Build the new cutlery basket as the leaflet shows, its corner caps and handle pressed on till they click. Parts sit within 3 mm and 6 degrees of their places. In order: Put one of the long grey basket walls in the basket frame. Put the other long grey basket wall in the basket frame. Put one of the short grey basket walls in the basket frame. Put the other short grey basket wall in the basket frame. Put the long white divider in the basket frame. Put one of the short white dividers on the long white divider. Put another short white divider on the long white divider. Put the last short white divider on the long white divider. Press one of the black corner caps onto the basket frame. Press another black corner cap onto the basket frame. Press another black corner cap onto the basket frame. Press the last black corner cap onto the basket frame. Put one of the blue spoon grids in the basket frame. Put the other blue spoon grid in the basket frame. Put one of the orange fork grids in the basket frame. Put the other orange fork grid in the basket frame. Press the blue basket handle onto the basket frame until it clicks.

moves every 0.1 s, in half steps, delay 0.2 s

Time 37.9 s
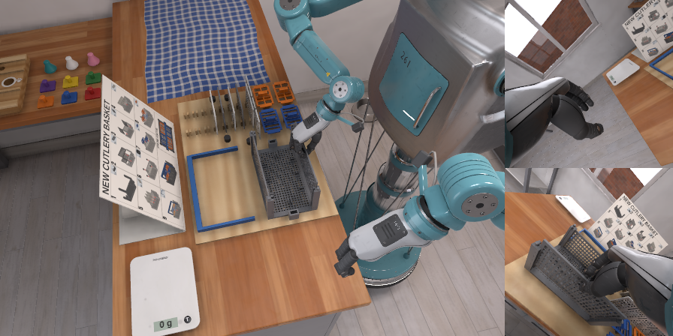C556 R530724416501600498404500473000t514539625i522552624m502551625e524659488 L543657312500600500594500533040t515481624i521426625m504426625e633635309

R502518499e501504496
hold
R500502500
hold
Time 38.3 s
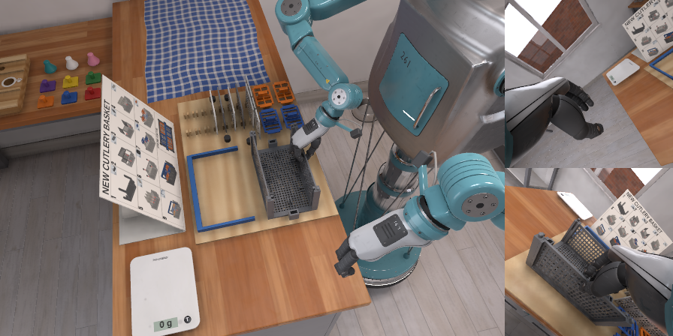C556 R530728416501600498404500472000t514539625i522552624m502551625e524661487 L543657312500600500594500533040t515481624i521426625m504426625e633635309

hold
Rt500512496i499494497m502495497
Rt499500500i500499500m500499500
Rt500499500i500501500m500501500
Rt500499500i500501500m499502500
Rt500498500i500502500
Rt500498500i500503500m499503500
Rt500494499i500509500m500509500
Rt500496499i499507500m501508500
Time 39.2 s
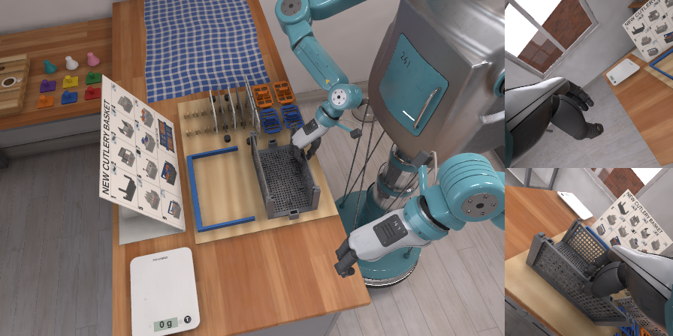C556 R530728416501600498404500472004t514535625i522555625m502554625e524661488 L543657312500600500594500533040t515481624i521426625m504426625e633635309

Ri499504500
Rt501500500i499500501m502502500
R500490500t501500500
R500472500m501500500
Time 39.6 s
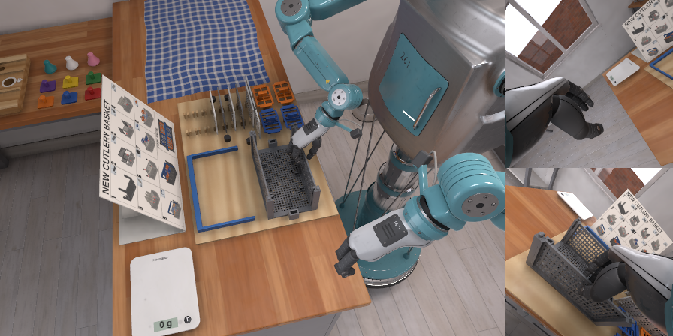C556 R530728416501600498404500472015t514532624i521562625m503562625e524661488 L543657312500600500594500533040t515481624i521426625m504426625e633635309

R489460513t500502500
R471458537501500502500t501506499i500497499m500498500
R454466563t500502500m500499500e487464570
R443478577501502502500t500499500i500499500m500499500e492466588
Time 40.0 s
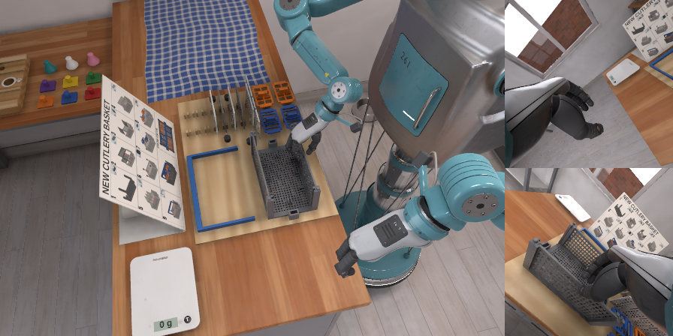C556 R528721419500600498404500472012t515534624i521561625m504562625e523657492 L543657311500600500594500533040t515481624i521426625m504426625e633635309

R437490585501502502500i500501500e501472598
R436494587501502504500e508476602
R436496587499504504500i500501500e516478597
R435498585499504504500e522480591
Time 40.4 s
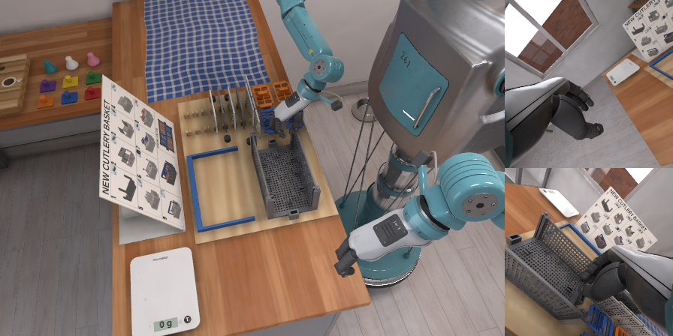C556 R515718436498600498404498474012t515533624i521560625m504561625e522650512 L543657312500600500594500533040t515481624i521426625m504426625e633635309

R435498585499504504500e527480586
R436500587502502506500e531482580
R436500587501502504500e536488575
R436500587499504504500e536484567
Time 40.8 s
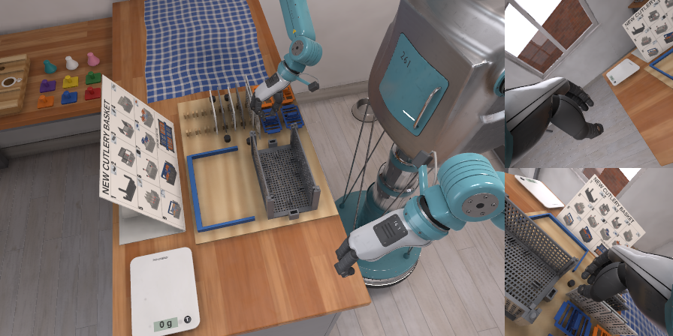C556 R501718454495600498403494476013t515533624i521560625m504561625e528646531 L543657312500600500594500533040t515481624i521426625m504426625e633635309

R438502582
R444504574501502504500
R453506561
R465510545
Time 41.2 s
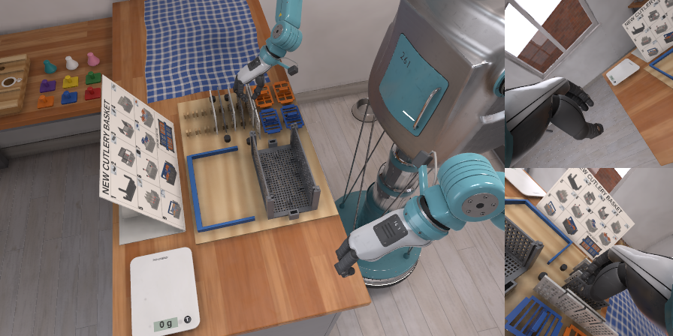C556 R488718472492600498403492478013t515533624i521560625m504561625e535644543 L543657312500600500594500533040t515481624i521426625m504426625e633636309

R477512529
R488514516
R494514508
R497512503
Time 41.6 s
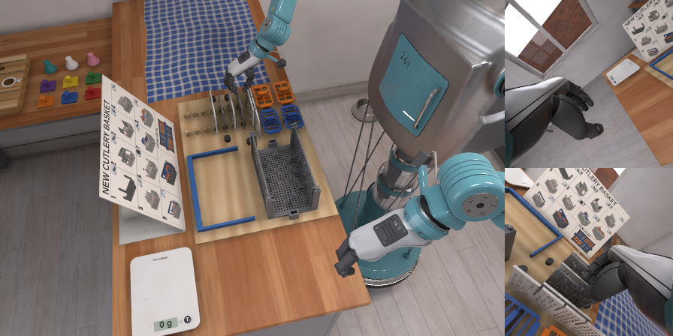C556 R482720479492600498403492478013t515533624i521560625m504561625e537644546 L543657312500600500594500533040t515481624i521426625m504426625e633635309

hold
hold
hold
hold
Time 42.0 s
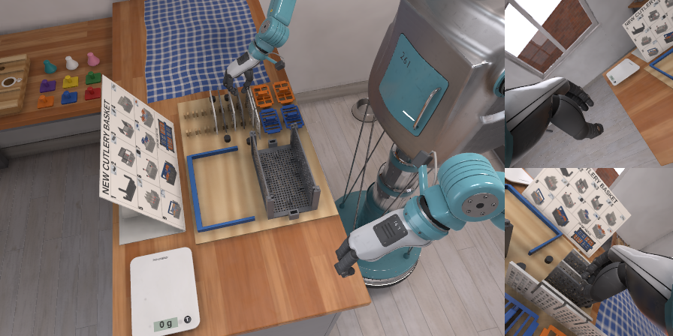C556 R482722479492600498403492478013t515533624i521560625m504561625e537645546 L543657312500600500594500533040t515481624i521426625m504426625e633635309

R499516498499502502500
R499528498
R499530498499502502500
R498522499
R500516500
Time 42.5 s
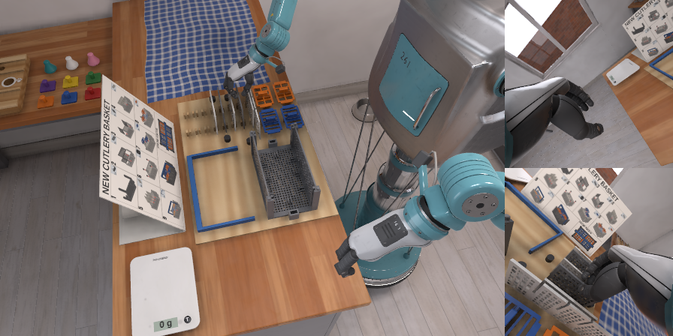C556 R482726479490600498403490479013t515533624i521560625m504561625e537647545 L543657312500600500594500533040t515481624i521426625m504426625e633635309

R498508501t500502500i500498500m500497500
R498504501t500504500i500496500m500495500
R500502500t500504500i500496500m500495500
Rt500504500i500496500m500495500
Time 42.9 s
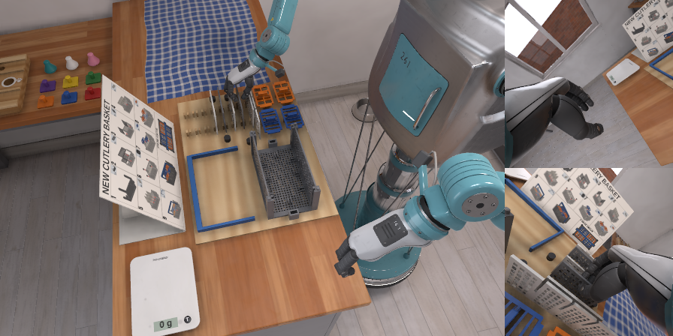C556 R481728479490599498403490479009t515534624i521559625m504558625e536648544 L543657312500600500594500533040t515481624i521426625m504426625e633635309

Rt500504500i500495500m500495500
Rt500504500i500495500m500495500
Rt499500500m500499500
Rt501508497i499496498m501498498
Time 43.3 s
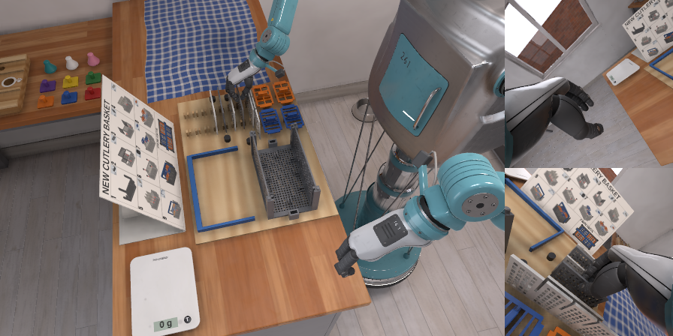C556 R482729479490599498403490479001t515537625i521554626m504553626e536648544 L543657312500600500594500533040t515481624i521426625m504426625e633635309

Rt502516494i499492496m501495497
Rt502522491i499489494m501493496
Rt502520492
Ri499488495
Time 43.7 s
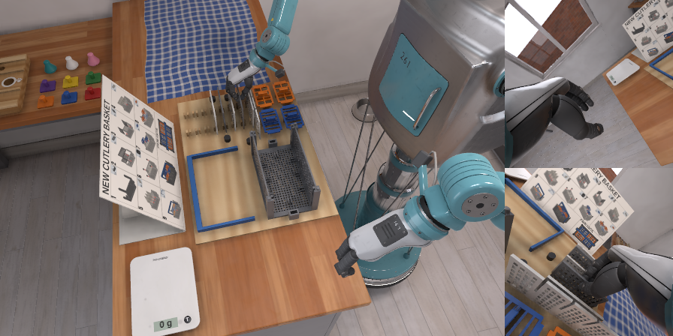C556 R482729479490599498403490479000t516539624i521553625m505553625e536648544 L543657312500600500594500533040t515481624i521426625m504426625e633635309

R500496500
R500480500
R500458500500498500500e505476511
R499428498500486500500e512460521
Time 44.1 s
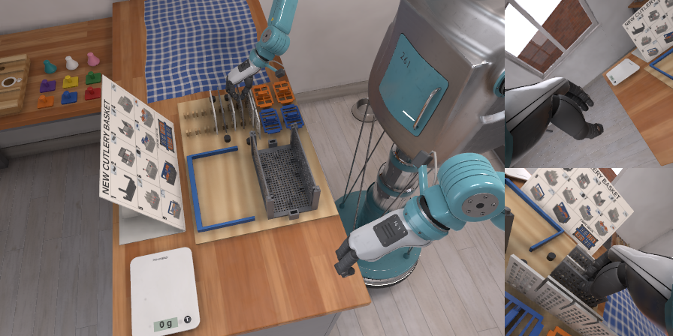C556 R482727479490599498403490479000t516539624i521553625m505553625e537648545 L543657312500600500594500533040t515481624i521426625m504426625e633635309

R503404495500470500500e521452529
R509396493501456498500
R511396487501444498500
R516404477499438498500
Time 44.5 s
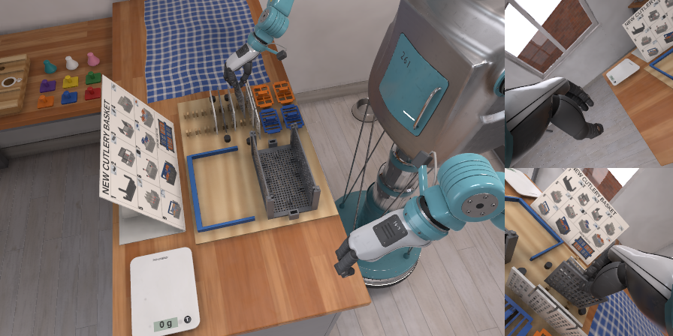C556 R483709478491600496408490461000t516539624i521553625m505553625e541639551 L543657312500600500594500533040t515481624i521426625m504426625e633635309

R522414467498436501500
R529428456500436500500
R535442448499434498500
R542460438499434498500
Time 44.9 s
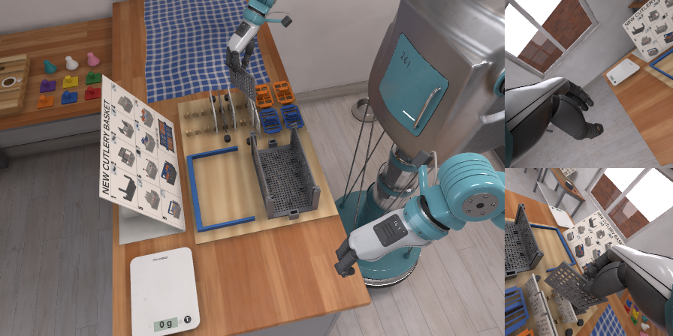C556 R487691471493600493435490425000t516539624i521553625m505553625e544632553 L543657312500600500594500533040t515481624i521426625m504426625e633635309

R547478432499436498500
R551494425500436500500e460494453
R553504422500436500500e455498444
R555516424500442500500e456506442
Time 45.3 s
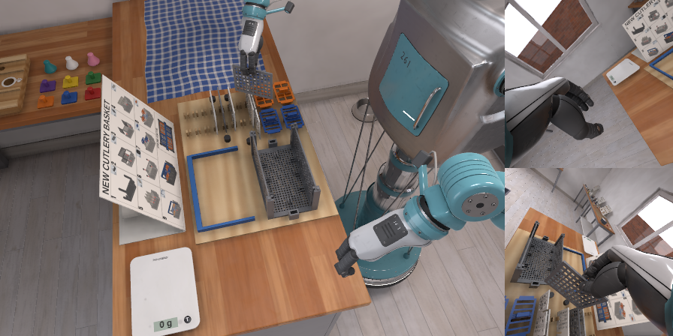C556 R497685457498600491476490403000t516539624i521553625m505553625e538630547 L543657312500600500594500533040t515481624i521426625m504426625e633635309

R550526429499450498500e459512443
R537534448499462498500
R524536466500474500500
R512534484500486500500
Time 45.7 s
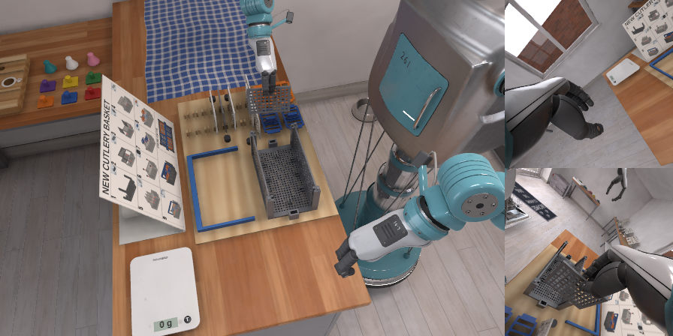C556 R507690443502600491513491401000t516539624i521553625m505553625e529632535 L543657311500600500594500533040t515481624i521426625m504426625e633635309

R505526494
R500516500498498501500
R500510500
hold
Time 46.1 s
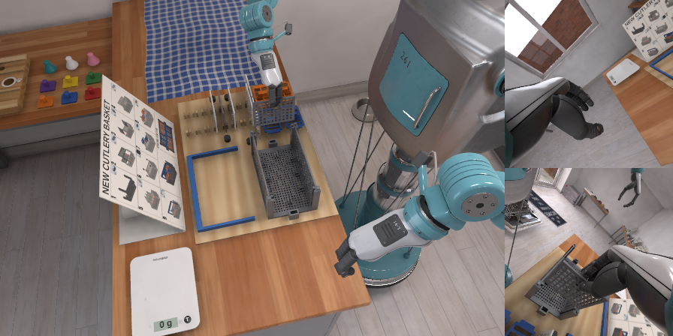C556 R509695441502600491520490402000t516539624i521553625m505553625e528635532 L543657312500600500594500533040t515481624i521426625m504426625e633635309

hold
hold
R500512500500498500500
R499522498500496500500
R498526499502494499500
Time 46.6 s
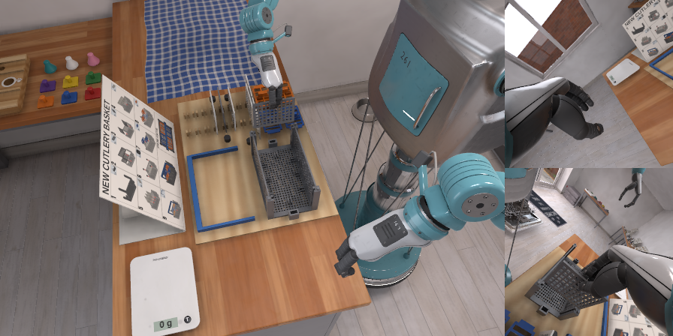C556 R509696441502599490520490403000t516539624i521553625m505553625e528636532 L543657312500600500594500533040t515481624i521426625m504426625e633635309

R498522499
R500518500
R500514500
R500510500
